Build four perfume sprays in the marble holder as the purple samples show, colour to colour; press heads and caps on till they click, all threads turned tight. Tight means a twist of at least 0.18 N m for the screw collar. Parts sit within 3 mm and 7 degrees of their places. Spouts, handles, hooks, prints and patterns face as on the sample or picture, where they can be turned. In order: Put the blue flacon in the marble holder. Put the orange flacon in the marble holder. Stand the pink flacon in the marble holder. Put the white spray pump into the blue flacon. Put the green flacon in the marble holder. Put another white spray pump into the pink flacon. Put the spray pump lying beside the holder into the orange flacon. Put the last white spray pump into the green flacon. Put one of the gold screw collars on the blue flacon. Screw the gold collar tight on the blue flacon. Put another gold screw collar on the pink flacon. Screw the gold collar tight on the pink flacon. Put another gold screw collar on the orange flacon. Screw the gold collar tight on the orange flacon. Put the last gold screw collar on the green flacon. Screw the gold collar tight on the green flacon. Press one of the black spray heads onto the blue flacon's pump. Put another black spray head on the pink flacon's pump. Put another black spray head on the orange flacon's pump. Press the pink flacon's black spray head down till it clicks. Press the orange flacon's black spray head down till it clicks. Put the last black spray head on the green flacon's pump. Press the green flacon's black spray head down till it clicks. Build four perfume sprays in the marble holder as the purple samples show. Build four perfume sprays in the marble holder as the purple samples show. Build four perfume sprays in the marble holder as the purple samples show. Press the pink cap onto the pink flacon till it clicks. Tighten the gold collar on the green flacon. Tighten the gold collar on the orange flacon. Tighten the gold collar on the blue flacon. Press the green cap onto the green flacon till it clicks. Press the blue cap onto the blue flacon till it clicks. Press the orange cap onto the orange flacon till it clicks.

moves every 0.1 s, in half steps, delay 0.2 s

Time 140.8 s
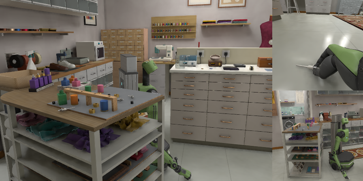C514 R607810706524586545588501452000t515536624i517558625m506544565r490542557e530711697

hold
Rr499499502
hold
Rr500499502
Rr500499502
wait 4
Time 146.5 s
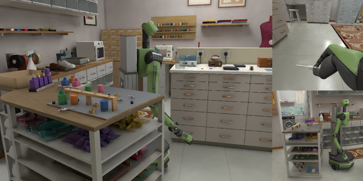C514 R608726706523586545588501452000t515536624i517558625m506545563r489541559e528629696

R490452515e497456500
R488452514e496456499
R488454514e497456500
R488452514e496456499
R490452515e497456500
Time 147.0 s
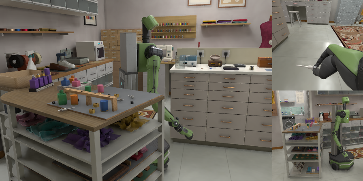C514 R607715706523586545588501452000t515536624i517558625m506545563r489541559e528618696

R488450514e496456499
R488452514e499456502
R487452515e497454500
R489452516e497456500
R489456516e500458503
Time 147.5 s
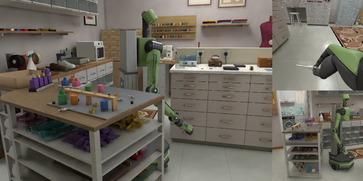C514 R608704706523586545588501452000t515536624i517558625m506545563r489541559e528607696

R488464514e510460507
R487474515e510470507
hold
hold
hold
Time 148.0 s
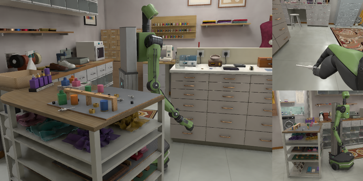C514 R607696706524586545588501452000t515536624i517558625m506545563r489541559e530597698

hold
hold
R489476512
R492456511
R496434509498500499500
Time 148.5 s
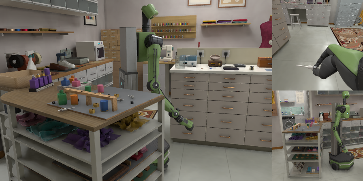C514 R607696706524586545588501452000t515536624i517558625m506545563r489541559e530596698

R496418512
R502406518497498498500
R509400528498498496500
R522404538496496495500
R532410542495496494500
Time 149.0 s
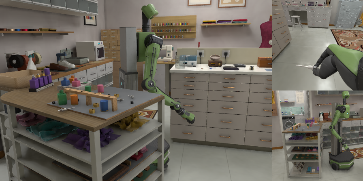C514 R610677706523586545589501454000t515536624i517558625m506545563r489541559e520592689

R544420545493496493500
R550426547492496490500
R554432548490496490500
R556434549490496490500
R556436549489496492500
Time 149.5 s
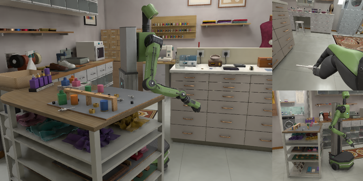C514 R624656714525587542591494458000t515536624i517558625m506545563r489541559e521591685

R553436549489496492500
R552430551487496494500
R549428552487496494500
R545426551486494495500
R541426553486494495500
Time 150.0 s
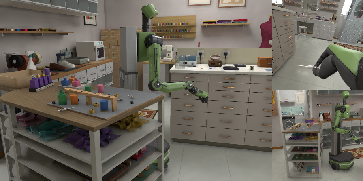C514 R641637722528589535592486463000t515536624i517558625m506545563r489541559e533594691

R535420554485494497500
R533416555485494497500
R527414556484492499500
R523414555486492500500
R515410555484492501500
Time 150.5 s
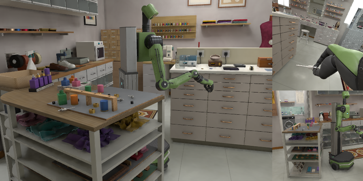C514 R653615729528592526594479472000t515536624i517558625m506545563r489541559e547596699

R508408555484490501500
R501406554484488501500
R497406554486488500500
R489404554486488500500
R483406552486488500500
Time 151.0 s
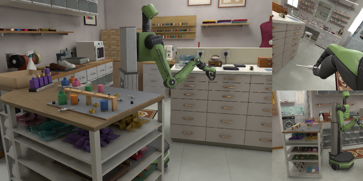C514 R657591735525595517596477483000t515536624i517558625m506545563r489541559e564593708

R479412551486488500500
R476420549487488501500
R472432547487488501500
R474442545490490500500
R481466541
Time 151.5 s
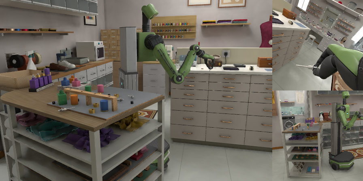C514 R654568738524597509597476497000t515536624i517558625m506545563r489541559e579587717

hold
hold
hold
R494502537 B503500496
B513500482
B527499463
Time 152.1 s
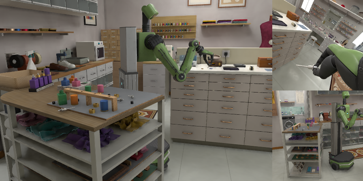C514 R652561739523597507597476502000t515536624i517558625m506545563r489541559e584583721

R499506536 B540498446
R503508534 B547497437
B548497436
R498502535 B544498441
B535498454
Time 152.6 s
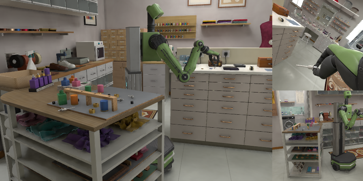C514 R662561722524597504596476488000t515536624i517558625m506545563r489541559e593583713

B522499470
hold
R496502488 B500500495
B498500491
B499500482
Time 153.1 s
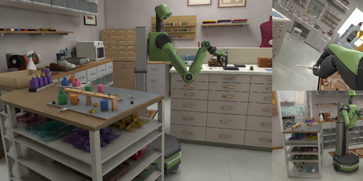C514 R671562708524597500594477474000t515536624i517558625m506545563r489541559e600583705

B500500475
R503502492500500500500 B500500469
B500500463
B500500457
R498498503 B500500451
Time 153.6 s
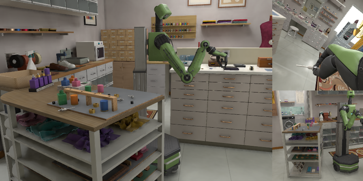C514 R667562699524597498592476469000t515536624i517558625m506545563r489541559e596584701

B500500445
B500500440
R498500499 B500500435
B500500432
B500500427
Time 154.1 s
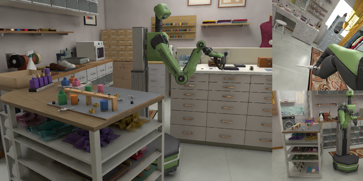C514 R653562677524597494585476453000t515536624i517558625m506545563r489541559e584584691

B500500423
R498500499 B500500419
B500500417
B500500415
B500500412
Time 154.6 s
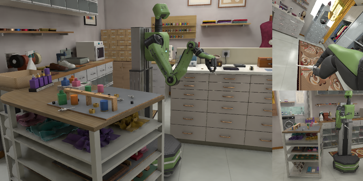C514 R627562649521597488570476432000t515536624i517558625m506545563r489541559e564584680

B500500410
B500500409
B500500409
B500500408
B500500408
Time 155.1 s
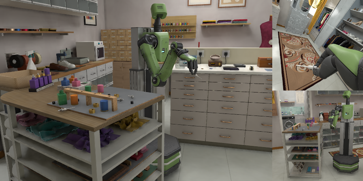C514 R588562626516597482546476414000t515536624i517558625m506545563r489541559e538584675

B500500410
B500500411
B500500413
B500500415
B500500418
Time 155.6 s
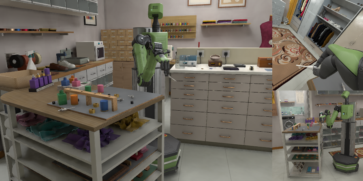C514 R542562616510597478516476404000t515536624i517558625m506545563r489541559e510584678

B500500421
B500500425
B500500429
B500500434
B500500439
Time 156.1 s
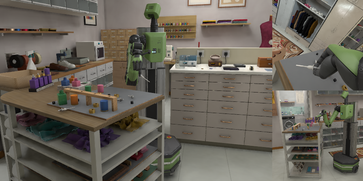C514 R500562619503597476488476404000t515536624i517558625m506545563r489541559e487584688

B500500444
B500500449
B500500454
R501500498 B500500460
B500500467
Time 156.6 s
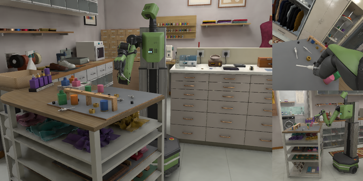C514 R471562630498597476468476408000t515536624i517558625m506545563r489541559e473584700

B500500473
B500500479
B500500486
R501498498 B500500493
hold
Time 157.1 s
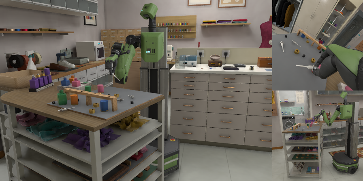C514 R457562637495597476458476413000t515536624i517558625m506545563r489541559e466584707

hold
R498498499
R487494498501500506500
R472488495501498513500
R451480493501500520500
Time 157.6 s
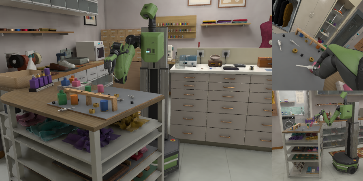C514 R455561638495597476457476413000t515536624i517558625m506545563r489541559e466583708

R434476493502500526500
R419470497504502529500
R411468499507502532500
R407470504509504533500
R405472507510504531500
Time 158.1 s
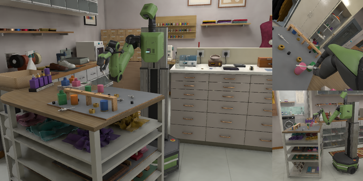C514 R439555637475594478462470412000t515536624i517558625m506545563r489541559e456579707

R406476512513504531500
R404478516514506529500
R405482521517506529500
R404486526518506527500
R406490530522506525500
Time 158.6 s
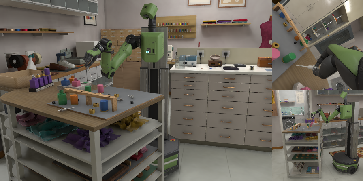C514 R414549639451586490467470410000t515536624i517558625m506545563r489541559e441571711

R407494532521508522500
R413498534522508520500
R416504536523506519500
R426508536523506516500
R434510532520506514500
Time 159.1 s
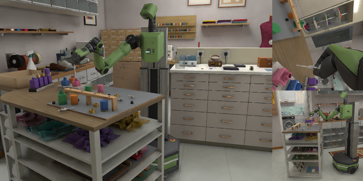C514 R390547648434575508467481408000t515536624i517558625m506545563r489541559e429564718

R446512528516504511500
R456512525513504509500
R466510520510504507500
R474508516508502506500
R486504510
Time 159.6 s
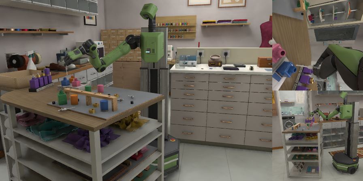C514 R375549656428565522464492407000t515536624i517558625m506545563r489541559e422561726

hold
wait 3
R500500500
R497502498
R494502498
R492502497
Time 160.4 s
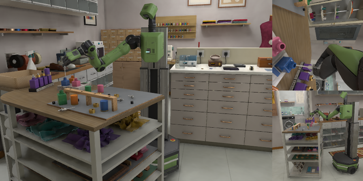C514 R372550657426563524464494407000t515536624i517558625m506545563r489541559e421560728

hold
hold
R500500500
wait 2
R500502503502500501500
R501506506
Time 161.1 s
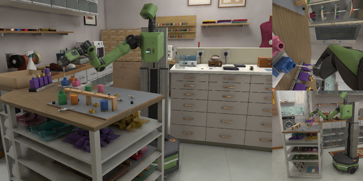C514 R371551657426563524464494407000t515536624i517558625m506545563r489541559e421560728

R501508506500500503500
R500510503
R500510500
R501512498500500500500
R501512498
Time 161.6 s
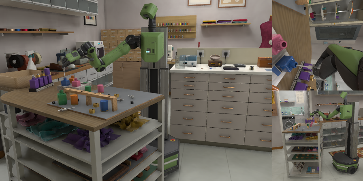C514 R371552658426562524464494407000t515536624i517558625m506545563r489541559e421560730

R500512500500498500500
R500506500
hold
hold
R502506501
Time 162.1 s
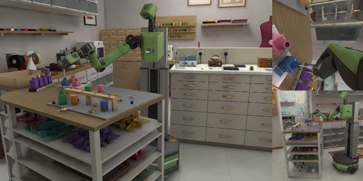C514 R371555658425562524465494406000t515536624i517558625m506545563r489541559e421561731

R502514501
R500522500500498500500
R500524500
R500526500500498500500
R500526500500498500500
R500526500500498500500
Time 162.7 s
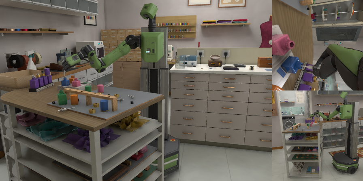C514 R371559658425562523466494406000t515536624i517558625m506545563r489541559e421562733

R502524501500498500500
R503520500500498500500
R501518498500498500500
R501514498500498500500
R500512500500498500500
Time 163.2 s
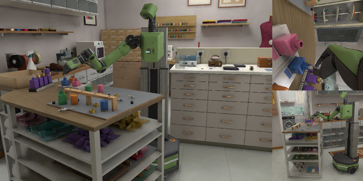C514 R371565658425562522468494406000t515536624i517558625m506545563r489541559e422564736

R500510500
R500508500
R500506500500498500500
R500504500
R500502500
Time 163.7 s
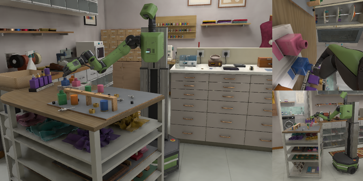C514 R371568658425562521469494405000t515536624i517558625m506545563r489541559e422565738

hold
hold
Rt501505499i501495499
Rt500501500i500499500
Rt500499500i500501500
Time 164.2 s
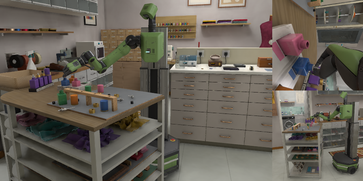C514 R371569658424562520470494405000t515536624i517558625m506545563r489541559e422565738

Rt500497500i499503500
Rt500496500i499504500
Rt500494500i499505500m500500502r500500502
Rm500500504r500500504
Rm500499504r501500505
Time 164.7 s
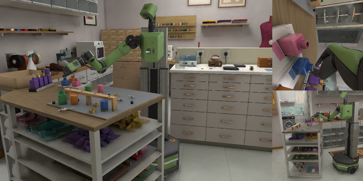C514 R371569658424562520469494405006t515533624i516562626m506545563r489541559e422565738

Rm500499507
Rt500499500m500500504r500500502
Ri499500500m500501504r500500501
Rm500500502r500500501
Rm500500502
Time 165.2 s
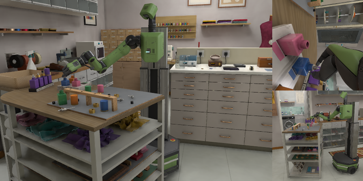C514 R371569658424562520469494405012t515528624i516565626m507544570r490541565e422565738

Rm500500502
hold
R500488500500502500500m500500501
R500466500499502502500
R501444498498504503500
R503436500498504503500
R502446501
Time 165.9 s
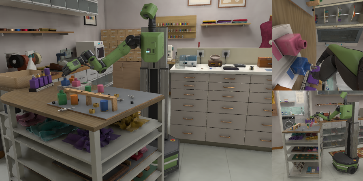C514 R371566658424562521469493405012t515528624i515566626m507544574r490541566e422565737

hold
R499492502
R500500500500500500500
hold
Rt500499500i500502500m499500501
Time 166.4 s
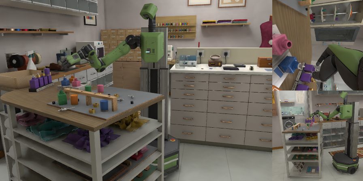C514 R371556658424561522467492406012t515528624i515566626m507544574r490541566e421562734

Rt500490502i500512502m499500512
Rt500477502i504526502m498510532
Rt500467500i507529500m499539546
Rt500471497i507526496m500558535
Ri505515496m502544515
Rm502526502
